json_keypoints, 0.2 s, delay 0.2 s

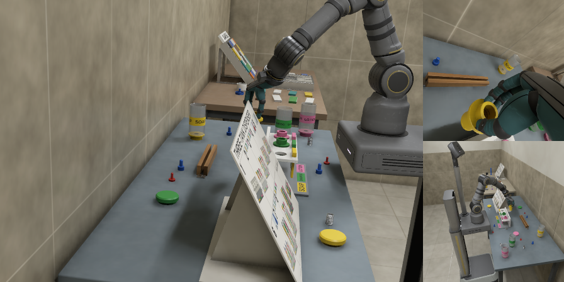R 456 106 193, 1 0 -100, 58 -82 0, 23, tips 12 19 105, 20 54 105, 4 55 105. Base. Camera 528 1551 539, 3 -96 -29, -100 -5 6
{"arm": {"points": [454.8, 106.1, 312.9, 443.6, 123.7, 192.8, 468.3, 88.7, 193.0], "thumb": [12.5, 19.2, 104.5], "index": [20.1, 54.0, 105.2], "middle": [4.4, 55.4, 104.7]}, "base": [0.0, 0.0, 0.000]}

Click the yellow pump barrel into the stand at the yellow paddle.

{"arm": {"points": [381.1, 174.1, 313.2, 375.0, 186.9, 193.2, 387.4, 161.3, 193.2], "thumb": [14.5, 40.4, 98.1], "index": [18.2, 42.8, 101.4], "middle": [4.4, 45.2, 100.5]}}
